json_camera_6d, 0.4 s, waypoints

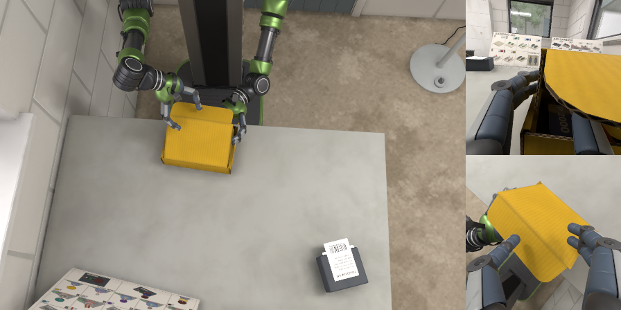R -144 -124 1368, 42 66 62, -75 64 -18, 75, tips 0 -47 145, 12 46 147, -12 46 146. L -9 -53 1422, -9 90 -43, -100 -8 4, 0, tips 0 3 140, 12 -11 146, -12 -11 145. Base. Camera 1435, -1 -31 -95
{"right": {"position": [-0.144, -0.124, 1.368], "rotation": [0.516, 0.392, -0.762, -0.747, 0.641, -0.176], "gripper": 0.075, "thumb": [0.000, -0.047, 0.145], "index": [0.012, 0.046, 0.147], "middle": [-0.012, 0.046, 0.146]}, "left": {"position": [-0.009, -0.053, 1.422], "rotation": [0.001, -0.436, -0.900, -0.996, -0.080, 0.038], "gripper": 0.000, "thumb": [0.000, 0.003, 0.140], "index": [0.012, -0.011, 0.146], "middle": [-0.012, -0.011, 0.145]}, "base": [0.000, 0.000, 0.000]}

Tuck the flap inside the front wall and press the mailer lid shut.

{"right": {"position": [-0.133, -0.115, 1.387], "rotation": [0.548, 0.401, -0.735, -0.719, 0.675, -0.167], "gripper": 0.076, "thumb": [0.000, -0.046, 0.145], "index": [0.012, 0.046, 0.146], "middle": [-0.012, 0.046, 0.146]}, "left": {"position": [-0.004, -0.055, 1.422], "rotation": [0.002, -0.434, -0.901, -0.996, -0.083, 0.038], "gripper": 0.000, "thumb": [0.000, 0.006, 0.141], "index": [0.012, -0.013, 0.146], "middle": [-0.012, -0.013, 0.145]}, "base": [0.000, 0.000, 0.000]}
